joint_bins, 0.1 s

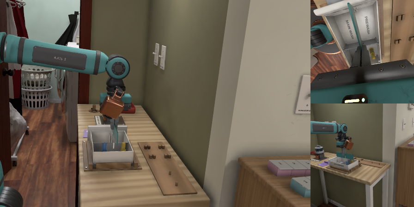R joints 24 -19 115 0 83 89, 428 -167 111, 0 -1 -100, 92 -39 0, 2. Camera -148 -1137 500, 60 76 -25, 80 -60 9

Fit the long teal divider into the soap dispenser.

128 128 130 128 125 128 0
